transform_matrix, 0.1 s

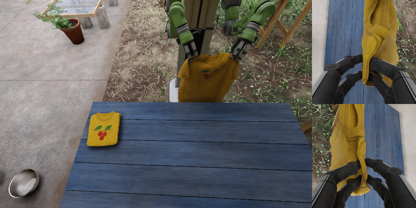R 457 -84 1140, 51 41 -76, 83 0 56, 0, tips 17 -7 148, 18 8 149, -18 8 149, -18 -7 149. L 455 140 1140, 51 -40 -76, -83 -1 -56, 0, tips 19 7 147, 18 -8 147, -18 -7 148, -18 9 148. Base. Camera 1173 -219 1750, -55 -8 -83, -6 100 -6
right matrix: -0.233 0.831 0.506 0.457 0.911 0.005 0.412 -0.084 0.339 0.557 -0.758 1.140; gripper: 0.000; thumb: 0.017 -0.007 0.148; index: 0.018 0.008 0.149; middle: -0.018 0.008 0.149; ring: -0.018 -0.007 0.149
left matrix: -0.221 -0.830 0.511 0.455 -0.915 -0.006 -0.404 0.140 0.338 -0.557 -0.758 1.140; gripper: 0.000; thumb: 0.019 0.007 0.147; index: 0.018 -0.008 0.147; middle: -0.018 -0.007 0.148; ring: -0.018 0.009 0.148
base: 0.000 0.000 0.000

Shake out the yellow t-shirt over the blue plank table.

right matrix: -0.232 0.830 0.506 0.457 0.912 0.005 0.411 -0.084 0.339 0.557 -0.758 1.138; thumb: 0.018 0.024 0.128; index: 0.018 -0.035 0.118; middle: -0.018 -0.035 0.118; ring: -0.018 0.035 0.118
left matrix: -0.219 -0.831 0.511 0.455 -0.915 -0.005 -0.402 0.141 0.337 -0.556 -0.760 1.140; thumb: 0.018 -0.020 0.130; index: 0.018 0.032 0.120; middle: -0.018 0.034 0.119; ring: -0.018 -0.032 0.119
